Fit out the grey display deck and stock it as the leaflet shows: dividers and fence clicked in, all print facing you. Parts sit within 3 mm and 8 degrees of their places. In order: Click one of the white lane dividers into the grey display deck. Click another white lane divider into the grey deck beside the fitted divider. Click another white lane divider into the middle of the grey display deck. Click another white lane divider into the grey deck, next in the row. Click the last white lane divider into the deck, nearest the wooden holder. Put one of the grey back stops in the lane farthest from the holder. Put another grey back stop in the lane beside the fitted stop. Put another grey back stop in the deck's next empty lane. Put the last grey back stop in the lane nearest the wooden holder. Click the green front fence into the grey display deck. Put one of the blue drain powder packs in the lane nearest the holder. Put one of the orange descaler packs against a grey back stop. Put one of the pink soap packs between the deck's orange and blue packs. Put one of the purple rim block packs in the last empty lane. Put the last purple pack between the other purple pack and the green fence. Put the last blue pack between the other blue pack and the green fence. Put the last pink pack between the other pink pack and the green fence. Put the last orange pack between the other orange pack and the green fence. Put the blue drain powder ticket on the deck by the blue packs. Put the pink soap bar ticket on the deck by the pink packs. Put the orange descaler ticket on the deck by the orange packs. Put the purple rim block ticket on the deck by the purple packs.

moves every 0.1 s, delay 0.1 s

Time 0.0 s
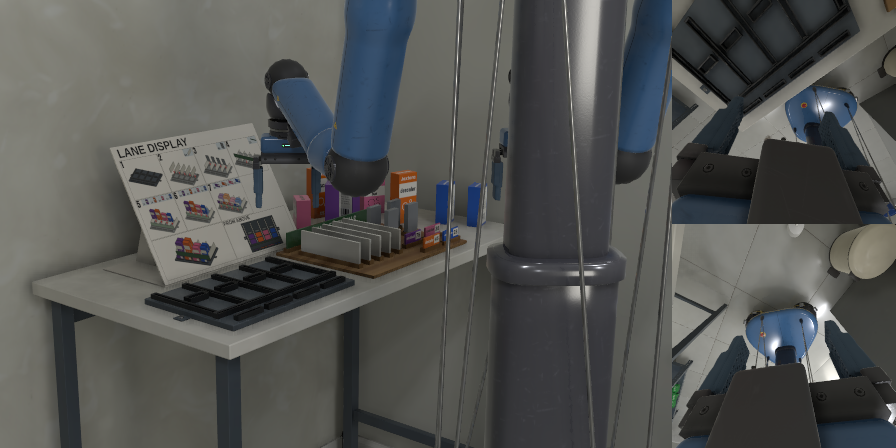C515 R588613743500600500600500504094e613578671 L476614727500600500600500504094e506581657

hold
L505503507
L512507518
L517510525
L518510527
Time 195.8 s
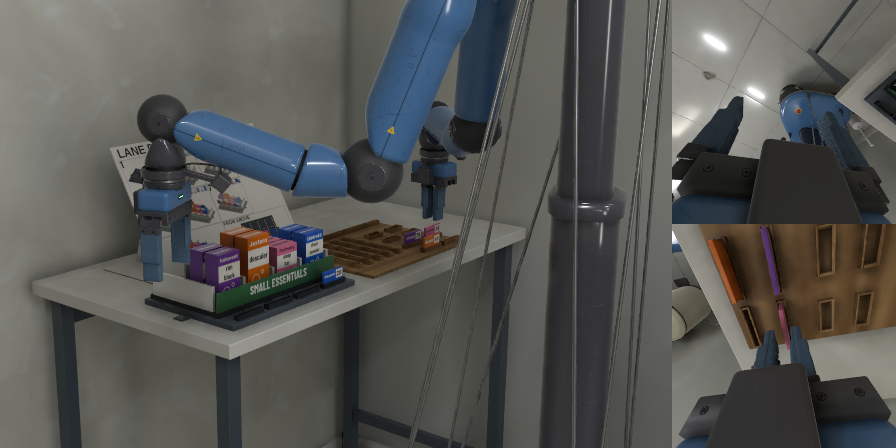C515 R554648838500600500422500563018e566582760 L433619639500600500526500597094e511579639

hold
hold
R500508500
R500515500
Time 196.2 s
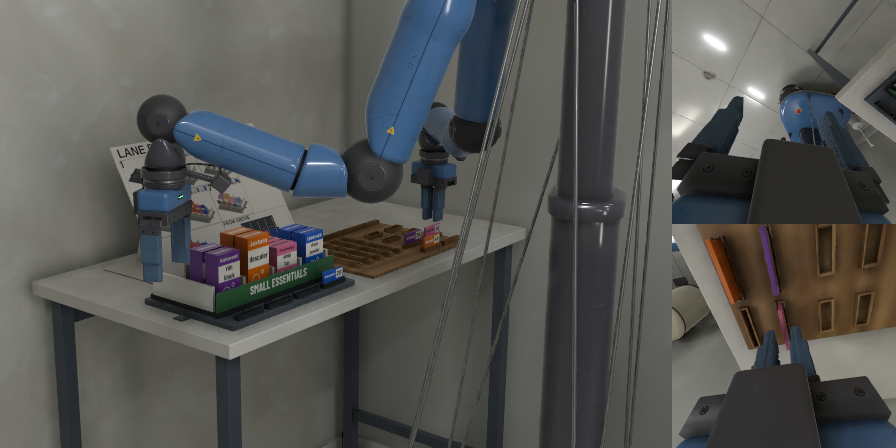C515 R554649839500600500422500563018e566582760 L433619639500600500526500597094e511579639

R500514500
R500510500500500500482
R500505500
hold
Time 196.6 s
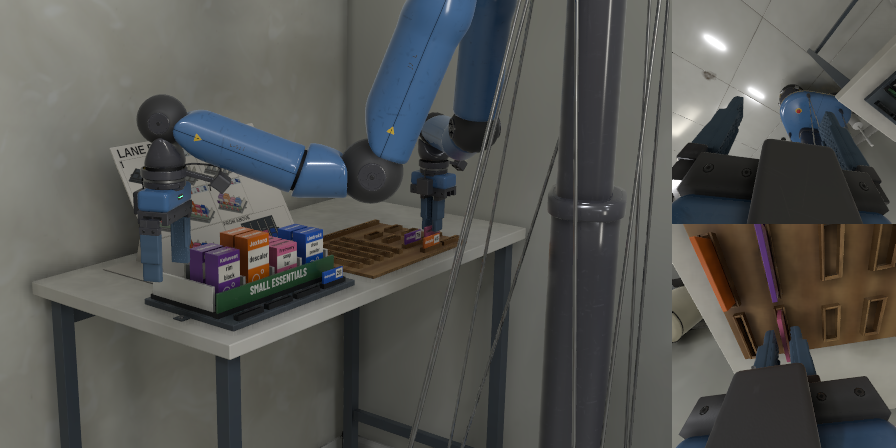C515 R554654838500600500422500563018e566582761 L433619639500600500526500597094e511579639

R500500500
hold
hold
R500498500
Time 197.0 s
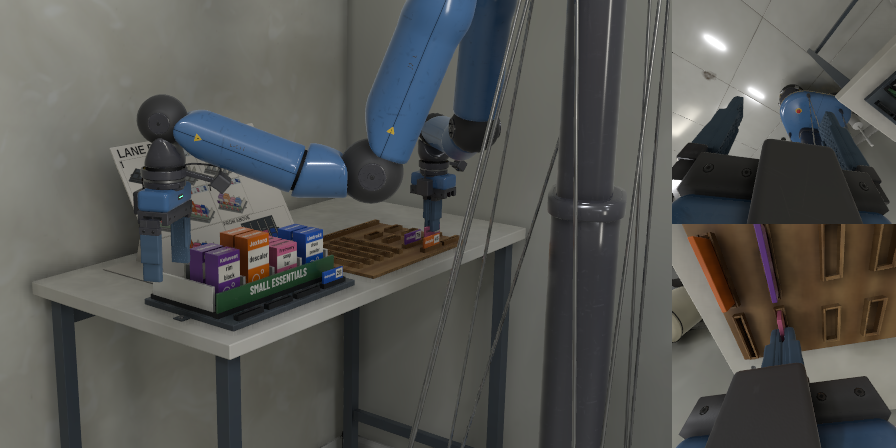C515 R554654839500600500422500563004e566582761 L434619639500600500526500597094e511579639

R500489500
R500480499
R497473494
R493470488
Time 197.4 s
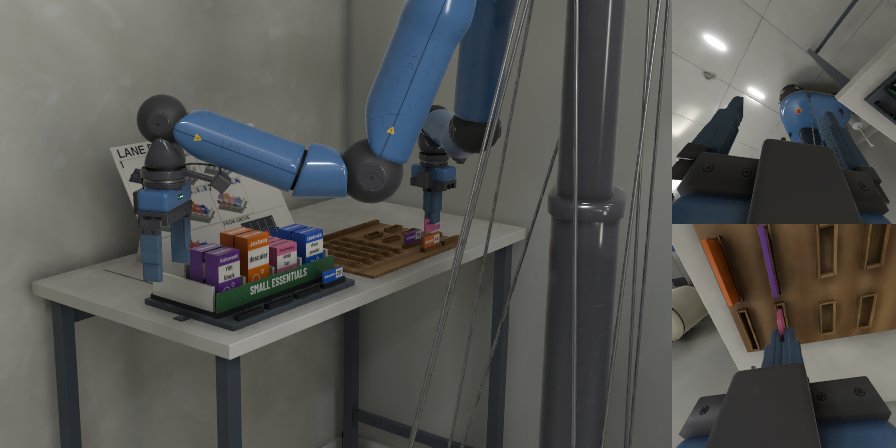C515 R553646838500600500422500563004e566582758 L433619639500600500526500597094e511579639

R486472477499501501500
R478476465498501502500
R472481456
R468487450
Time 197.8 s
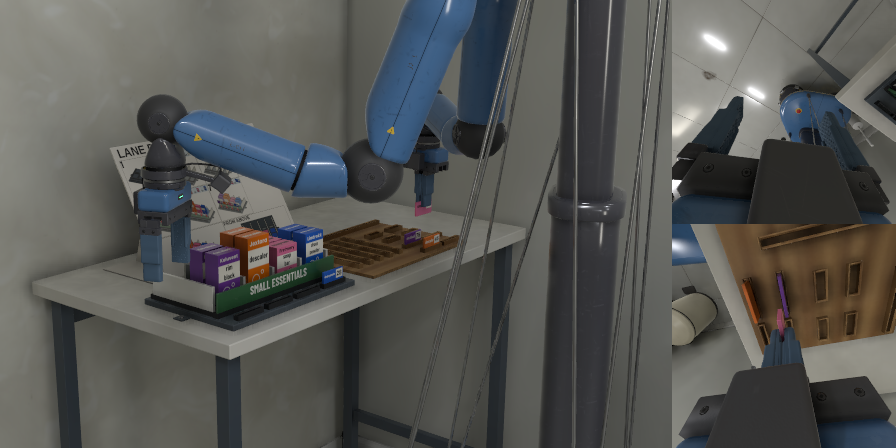C515 R544635823499600499423499563004e567583747 L433619639500600500526500597094e511579639

R466492447
R465495447500499501500
R465497448
R465499447
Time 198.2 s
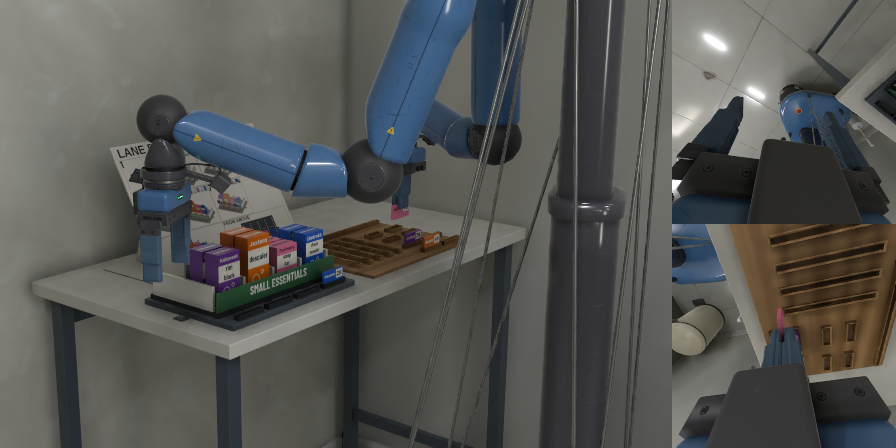C515 R531633803499600500422499563004e572583736 L433619639500600500526500597094e511579639

R465500447500500500500
R465501448500499500500
R464502448
R464502447500500501500
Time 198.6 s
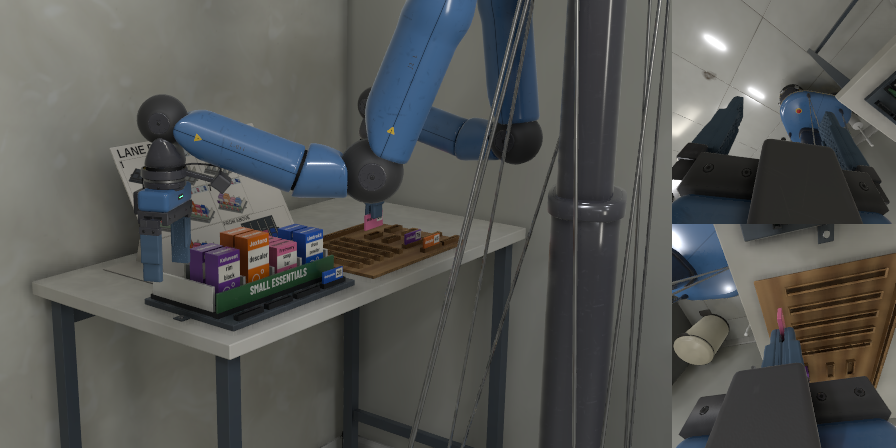C515 R514633777499600501422499562004e583582735 L434619639500600500526500597094e511579639

R465503447
R465505447
R464506448
R464508448
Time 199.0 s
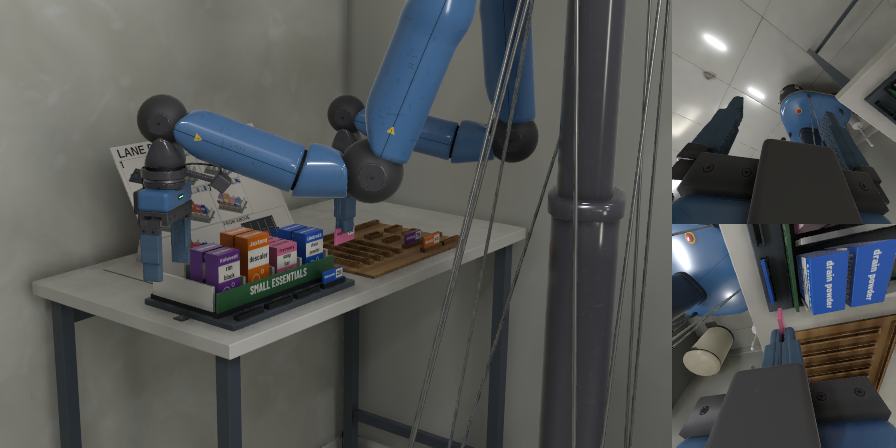C515 R501634756499600503422498562004e581583741 L434619639500600500526500597094e511579639

R466512450
R470516455499500501500
R478519466
R486520478
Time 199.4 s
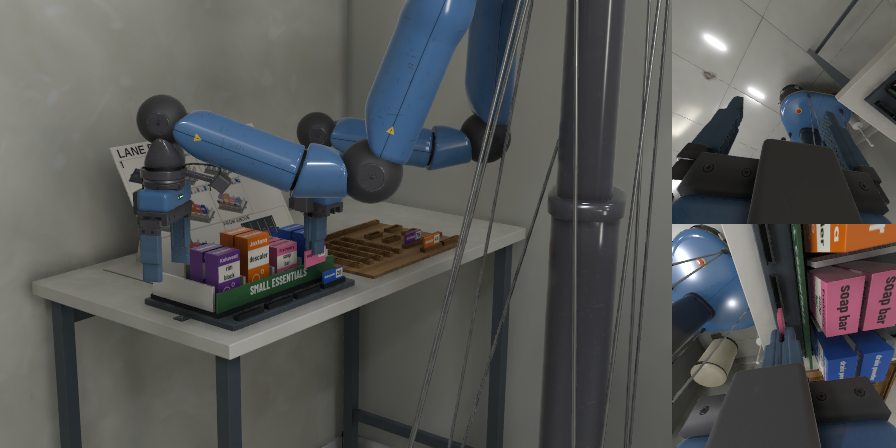C515 R486641734498600502422497562004e567584743 L433619639500600500526500597094e511579639

R493516489
R497510496
R500505500
hold
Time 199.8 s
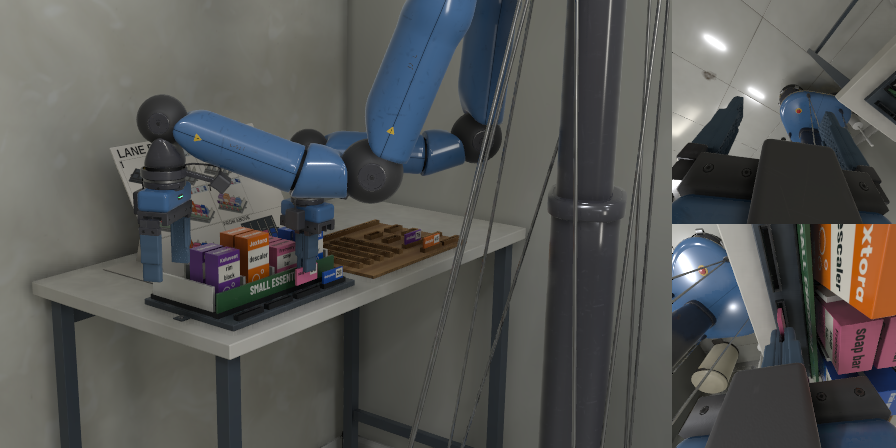C515 R484646731498600502422497562004e564583743 L434619639500600500526500597094e511579639

R500500500
hold
R500501500
R500504500500501500500
